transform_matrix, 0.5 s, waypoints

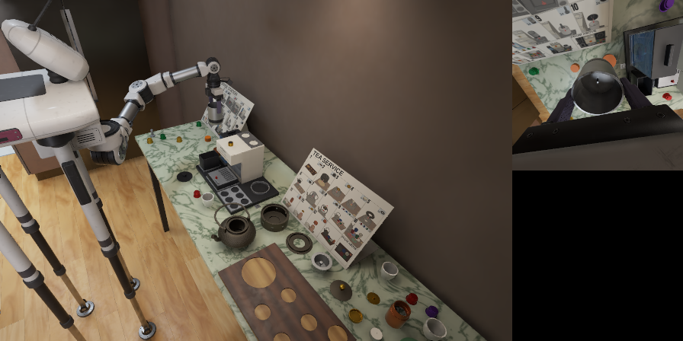R 805 192 264, 0 1 -100, 0 -100 -1, 79. Base. Camera 193 -1096 964, 45 64 -62, 84 -54 4
matrix: 1.000 -0.003 0.004 0.805 -0.003 -1.000 0.010 0.192 0.004 -0.010 -1.000 0.264; gripper: 0.079
base: 0.000 0.000 0.000

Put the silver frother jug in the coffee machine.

matrix: 1.000 -0.004 0.005 0.811 -0.004 -1.000 0.008 0.010 0.005 -0.008 -1.000 0.337; gripper: 0.071
